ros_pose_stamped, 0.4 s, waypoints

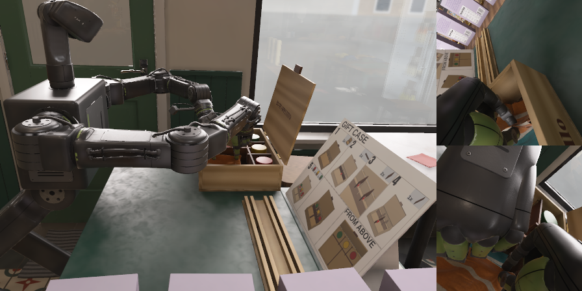R 524 118 887, 3 2 -100, 4 100 2, 0, tips 16 40 123, 16 55 124, 7 45 63, -10 43 56, -22 42 51. L 444 117 886, 28 1 -96, -10 99 -2, 0, tips 14 -39 123, 17 -54 124, 7 -45 63, -10 -43 56, -22 -42 52. Base. Camera 369 -899 1347, 8 92 -38, 100 -7 4
right_pose: {position: {x: 0.5245, y: 0.1179, z: 0.8867}, orientation: {x: 0.019, y: 1.000, z: 0.009, w: 0.016}}
right_gripper: {position: 0.0000}
right_thumb: {thumb_x: 0.0157, thumb_y: 0.0403, thumb_z: 0.1230}
right_index: {index_x: 0.0163, index_y: 0.0549, index_z: 0.1243}
right_middle: {middle_x: 0.0067, middle_y: 0.0446, middle_z: 0.0628}
right_ring: {ring_x: -0.0099, ring_y: 0.0428, ring_z: 0.0560}
right_little: {little_x: -0.0218, little_y: 0.0419, little_z: 0.0511}
left_pose: {position: {x: 0.4443, y: 0.1172, z: 0.8857}, orientation: {x: -0.050, y: 0.989, z: -0.001, w: 0.140}}
left_gripper: {position: 0.0000}
left_thumb: {thumb_x: 0.0139, thumb_y: -0.0389, thumb_z: 0.1230}
left_index: {index_x: 0.0165, index_y: -0.0541, index_z: 0.1237}
left_middle: {middle_x: 0.0069, middle_y: -0.0453, middle_z: 0.0633}
left_ring: {ring_x: -0.0100, ring_y: -0.0433, ring_z: 0.0562}
left_little: {little_x: -0.0216, little_y: -0.0419, little_z: 0.0516}
base: {forward: 0.0000, left: 0.0000, turn_left: 0.000}

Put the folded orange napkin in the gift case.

right_pose: {position: {x: 0.5248, y: 0.1248, z: 0.8787}, orientation: {x: 0.019, y: 1.000, z: 0.009, w: 0.017}}
right_thumb: {thumb_x: 0.0167, thumb_y: 0.0533, thumb_z: 0.1180}
right_index: {index_x: 0.0184, index_y: 0.0420, index_z: 0.1190}
right_middle: {middle_x: 0.0067, middle_y: 0.0447, middle_z: 0.0628}
right_ring: {ring_x: -0.0107, ring_y: 0.0425, ring_z: 0.0562}
right_little: {little_x: -0.0214, little_y: 0.0419, little_z: 0.0512}
left_pose: {position: {x: 0.4440, y: 0.1237, z: 0.8781}, orientation: {x: -0.050, y: 0.989, z: 0.000, w: 0.141}}
left_thumb: {thumb_x: 0.0154, thumb_y: -0.0426, thumb_z: 0.1220}
left_index: {index_x: 0.0165, index_y: -0.0511, index_z: 0.1226}
left_middle: {middle_x: 0.0069, middle_y: -0.0454, middle_z: 0.0634}
left_ring: {ring_x: -0.0102, ring_y: -0.0427, ring_z: 0.0564}
left_little: {little_x: -0.0218, little_y: -0.0417, little_z: 0.0510}
